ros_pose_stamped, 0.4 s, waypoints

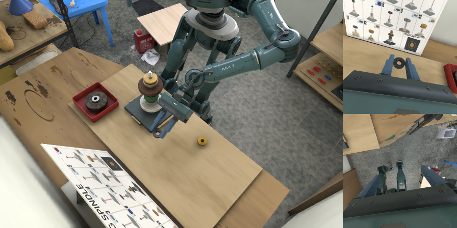R 368 -194 260, 0 0 -100, 0 -100 0, 110. L 671 300 130, 86 1 -50, 0 -100 0, 31. Base. Camera 975 597 857, -44 -35 -83, -66 75 3
right_pose: {position: {x: 0.3685, y: -0.1940, z: 0.2605}, orientation: {x: -1.000, y: 0.000, z: 0.000, w: 0.000}}
right_gripper: {position: 0.1100}
left_pose: {position: {x: 0.6712, y: 0.3001, z: 0.1303}, orientation: {x: -0.867, y: -0.002, z: -0.498, w: 0.002}}
left_gripper: {position: 0.0309}
base: {forward: 0.0000, left: 0.0000, turn_left: 0.000}

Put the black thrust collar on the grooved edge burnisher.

left_pose: {position: {x: 0.6034, y: 0.2326, z: 0.2435}, orientation: {x: -0.866, y: 0.039, z: -0.498, w: -0.021}}
left_gripper: {position: 0.0231}
base: {forward: 0.0002, left: 0.0002, turn_left: 0.000}
